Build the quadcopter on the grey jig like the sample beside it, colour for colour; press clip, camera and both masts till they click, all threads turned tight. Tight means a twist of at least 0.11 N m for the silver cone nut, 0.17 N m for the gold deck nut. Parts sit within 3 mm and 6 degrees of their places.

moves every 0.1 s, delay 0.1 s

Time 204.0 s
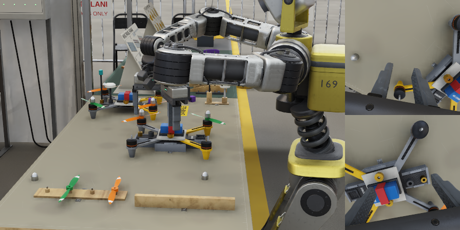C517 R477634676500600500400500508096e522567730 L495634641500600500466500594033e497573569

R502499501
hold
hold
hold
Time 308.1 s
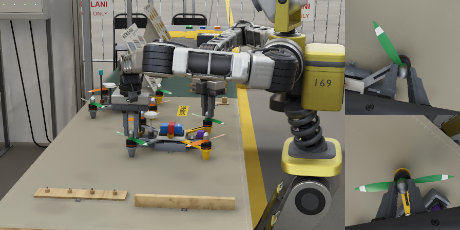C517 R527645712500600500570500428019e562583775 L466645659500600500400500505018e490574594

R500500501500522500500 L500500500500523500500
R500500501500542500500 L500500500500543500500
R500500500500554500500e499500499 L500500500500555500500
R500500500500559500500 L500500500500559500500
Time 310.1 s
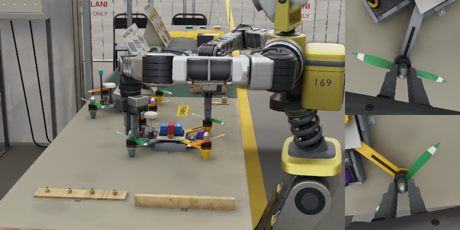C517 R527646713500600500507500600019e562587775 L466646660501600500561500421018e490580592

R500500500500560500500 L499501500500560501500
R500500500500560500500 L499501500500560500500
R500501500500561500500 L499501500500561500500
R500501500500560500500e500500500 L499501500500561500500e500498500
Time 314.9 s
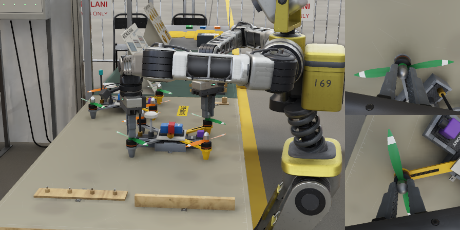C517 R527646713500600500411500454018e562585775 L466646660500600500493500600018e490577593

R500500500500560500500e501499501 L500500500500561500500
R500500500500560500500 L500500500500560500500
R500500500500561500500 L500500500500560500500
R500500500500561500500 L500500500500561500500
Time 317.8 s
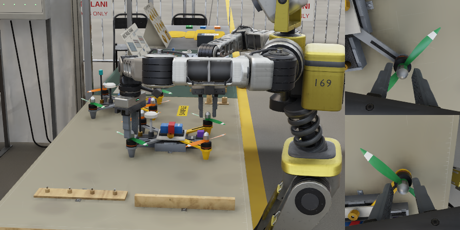C517 R527646713500600500600500508034e562589775 L465646660500600500456500410034e490580592

hold
hold
R501488501 L500490500
R501477504 L498479498
R502471516 L491472493500496500500
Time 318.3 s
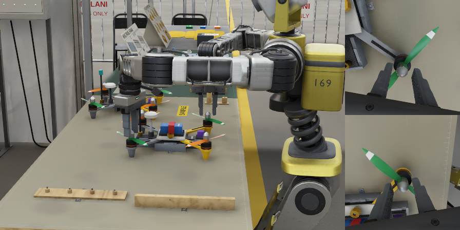C517 R527641713500600500600500508034e563587776 L465642659500600500456500410034e490578592

R503471530500500500540 L482471486500492500540
R504474543500500500540 L473472480500488500540
R505477549500500500540 L468476477500487500540
R505480547500500500536 L467480476500487500525
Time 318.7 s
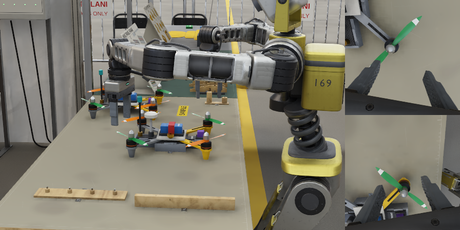C517 R528631727500600500600500508074e575583779 L457631653500600500468500405086e490575589

R504483542 L471482478500488500500
R503486534 L477485483500490500500
R503489525 L483489488499493500500
R502494514 L490494494499496501500
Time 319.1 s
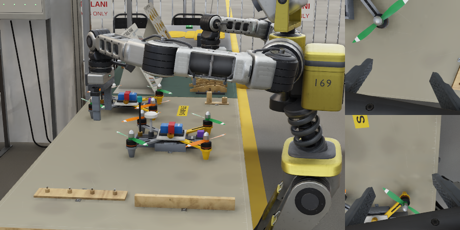C517 R530623745500600499600500508100e591581781 L445624644501600500485500401099e491572589

hold
L499500499500500500500
hold
hold
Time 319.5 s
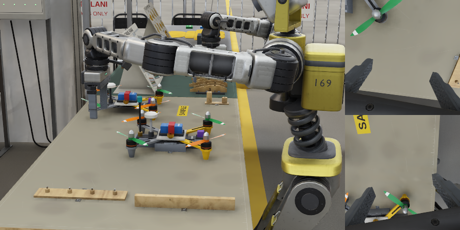C517 R530623746500600500600500508100e592581781 L444623643500600500486500401099e491571589

hold
hold
hold
hold
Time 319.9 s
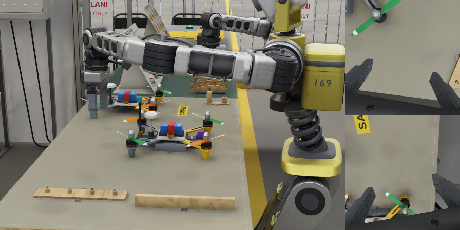C517 R530623746500600500600500508100e592581781 L444623643500600500486500401099e491571589

hold
hold
hold
hold
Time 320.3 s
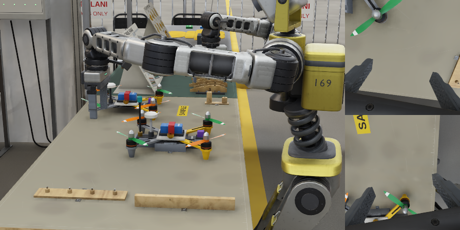C517 R530623746500600500600500508100e592581781 L444623643500600500486500401099e491571589

done
